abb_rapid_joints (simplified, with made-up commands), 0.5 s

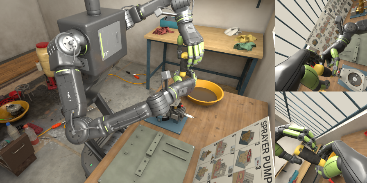R joints 33 30 -33 102 108 -44 35, 455 11 1095, -40 92 1, 92 40 -2, 20, tips 16 30 124, 25 64 125, 7 65 125, -10 43 56, -22 42 51. L joints 117 32 -96 108 92 -61 41, 452 12 1152, -1 0 -100, -76 65 1, 58, tips 15 -11 125, 21 -83 126, 4 -83 125, -12 -84 122, -27 -86 109. Torso joints 453. Base. Camera 604 -639 1476, -40 70 -60, 87 48 -2
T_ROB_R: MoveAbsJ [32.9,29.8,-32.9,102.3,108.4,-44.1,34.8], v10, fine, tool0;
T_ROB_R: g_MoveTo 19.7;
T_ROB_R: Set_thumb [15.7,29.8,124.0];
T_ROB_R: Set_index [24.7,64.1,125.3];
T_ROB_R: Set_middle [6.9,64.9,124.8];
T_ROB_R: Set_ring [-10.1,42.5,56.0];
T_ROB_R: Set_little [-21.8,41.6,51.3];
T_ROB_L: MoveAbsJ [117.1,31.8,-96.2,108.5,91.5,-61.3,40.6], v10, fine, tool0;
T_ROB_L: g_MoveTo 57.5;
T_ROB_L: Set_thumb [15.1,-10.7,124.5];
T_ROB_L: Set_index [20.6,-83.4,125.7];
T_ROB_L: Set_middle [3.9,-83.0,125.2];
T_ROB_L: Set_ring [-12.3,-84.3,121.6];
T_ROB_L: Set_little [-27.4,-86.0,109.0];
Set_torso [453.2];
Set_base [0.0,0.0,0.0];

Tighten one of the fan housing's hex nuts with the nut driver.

T_ROB_R: MoveAbsJ [32.4,29.5,-32.8,101.7,108.6,-44.3,33.7], v20, fine, tool0;
T_ROB_R: g_MoveTo 4.9;
T_ROB_R: Set_thumb [18.6,56.7,113.7];
T_ROB_R: Set_index [21.6,50.4,120.4];
T_ROB_R: Set_middle [5.9,51.8,119.9];
T_ROB_R: Set_ring [-10.5,42.1,56.4];
T_ROB_R: Set_little [-21.2,40.7,52.2];
T_ROB_L: MoveAbsJ [117.0,31.8,-96.3,108.7,91.2,-61.2,40.9], v10, fine, tool0;
T_ROB_L: Set_thumb [15.2,-10.3,124.5];
T_ROB_L: Set_index [20.6,-83.2,125.7];
T_ROB_L: Set_middle [3.9,-82.5,125.1];
T_ROB_L: Set_ring [-12.3,-84.5,121.6];
T_ROB_L: Set_little [-27.6,-86.5,109.0];
Set_base [0.1,0.0,0.0];
